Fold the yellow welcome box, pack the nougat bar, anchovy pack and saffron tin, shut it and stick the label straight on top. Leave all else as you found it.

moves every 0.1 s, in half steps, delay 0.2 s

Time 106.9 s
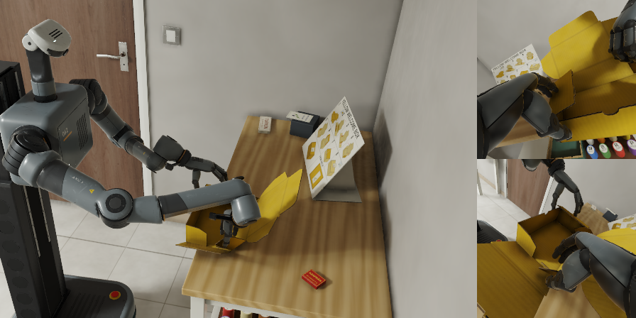C532 R502757539483599499497500600039t517519624i526574625m506574625r485575621e428706503 L487757600533593485406533493080t516501623i528405624m506405624r483405621e392745672

R503502500
hold
R502502499
hold
Li499506501
Lm500503501
hold
Rt500506500i500495500m500495500r500494500
Li499507501
Rm500495500r501494500 Lm500503501
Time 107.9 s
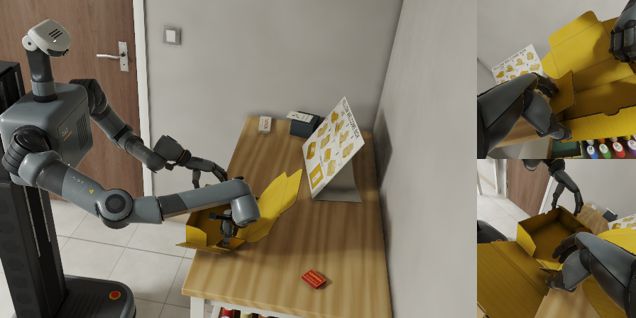C532 R501757538483599499497500600034t517522624i526572625m506572625r485572621e427706503 L487757600533593485406533493080t516501623i528405625m506405625r483405621e392745672

Rt500505500i500496500m500495500r501494500
Rt500504500i500496500m500495500r501494500
Rt500504500i500496500m500495500r501494500 Lm500503501
Rt500504500i500496500m500495500r501494500
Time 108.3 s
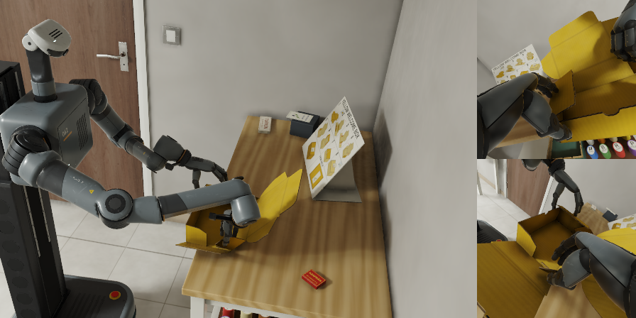C532 R501757538483599499497500600024t517527624i525568625m506566625r486565621e427706503 L487757600533593485406533493080t516501623i528405625m506405625r483405621e392745672

Rt500505500i500496500m500495500r501494500
Rt500505500i500496500m500495500r501494500
Rt500505500i500495500m500495500r501494499
Rt500505500i500495500m500495500r501494499 L498520501
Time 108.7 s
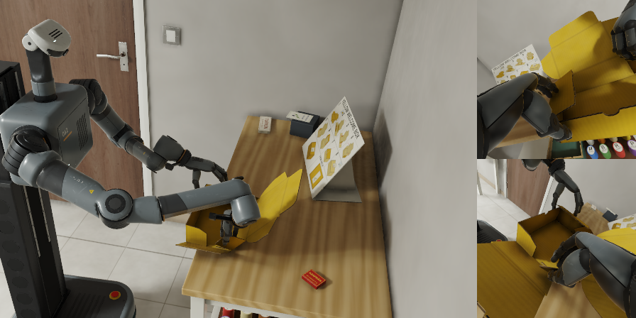C532 R501757538483599499497500600012t517532624i525562625m506560625r487557621e427706503 L487757600533593485406533493080t516501623i528405625m506405625r483405621e392745672

Rt500506500i500495500m500495500r500495500
Rt500501500i500495500m500495500r500499500
Ri500495500m500495500r500501500
Ri500495500m500499500
